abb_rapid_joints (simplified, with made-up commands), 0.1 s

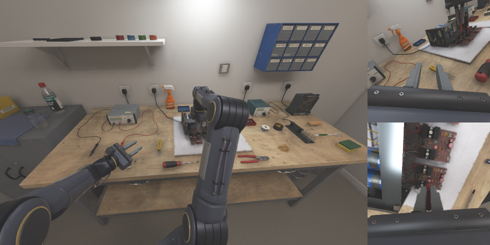R joints 40 15 -5 74 -13 74 -109, 360 -587 129, 4 -3 -100, -91 42 -5, 7. L joints -48 57 -26 88 113 57 21, 495 -255 140, 15 -97 -17, -90 -7 -43, 30. Torso joints 446. Camera 29 -69 615, 52 -61 -60, -76 -65 0
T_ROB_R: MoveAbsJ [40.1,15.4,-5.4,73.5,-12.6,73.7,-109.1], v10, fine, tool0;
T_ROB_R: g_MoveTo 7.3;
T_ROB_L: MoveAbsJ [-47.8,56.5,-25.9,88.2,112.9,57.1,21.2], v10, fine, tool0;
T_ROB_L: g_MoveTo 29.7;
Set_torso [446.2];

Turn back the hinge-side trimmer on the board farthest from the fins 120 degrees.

T_ROB_R: MoveAbsJ [41.5,15.8,-3.8,74.4,-12.9,72.7,-121.2], v80, fine, tool0;
T_ROB_R: g_MoveTo 0.2;
